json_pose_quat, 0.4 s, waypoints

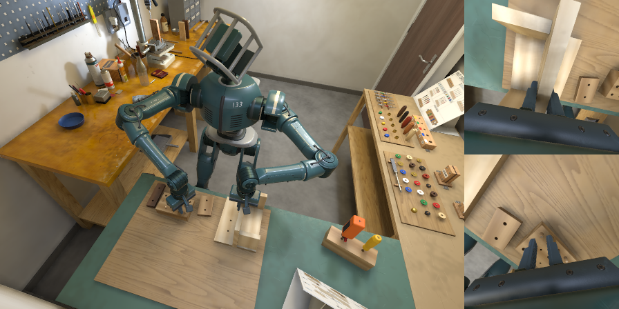R 480 -61 86, 0 0 -100, 87 -49 0, 20. L 434 185 141, 1 0 -100, 3 -100 0, 18. Base. Camera 904 226 978, -66 -14 -74, -27 96 5
{"right": {"position": [0.480, -0.061, 0.086], "rotation": [0.002, -0.862, -0.506, 0.000], "gripper": 0.020}, "left": {"position": [0.434, 0.185, 0.141], "rotation": [0.000, -1.000, -0.013, -0.007], "gripper": 0.018}, "base": [0.000, 0.000, 0.000]}

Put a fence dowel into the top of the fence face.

{"right": {"position": [0.483, -0.059, 0.065], "rotation": [0.004, -0.862, -0.508, -0.001]}, "left": {"position": [0.434, 0.185, 0.137], "rotation": [0.005, -1.000, -0.010, -0.005], "gripper": 0.000}}
